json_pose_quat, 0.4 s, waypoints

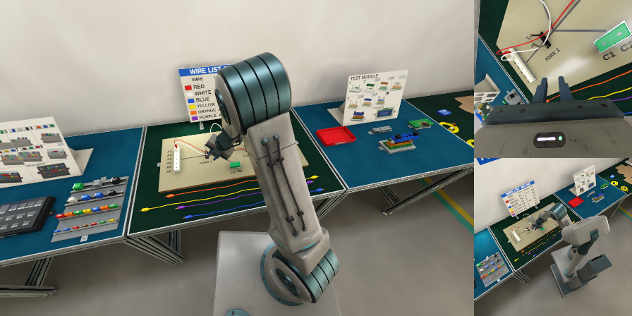R 496 280 993, 19 46 -87, -31 -81 -50, 22. Base. Camera -1 152 1605, 62 2 -78, 3 -100 0
{"arm": {"position": [0.496, 0.280, 0.993], "rotation": [0.251, -0.950, 0.178, -0.053], "gripper": 0.022}, "base": [0.000, 0.000, 0.000]}

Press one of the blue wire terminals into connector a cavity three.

{"arm": {"position": [0.408, 0.295, 0.973], "rotation": [0.299, -0.890, 0.329, 0.100]}}
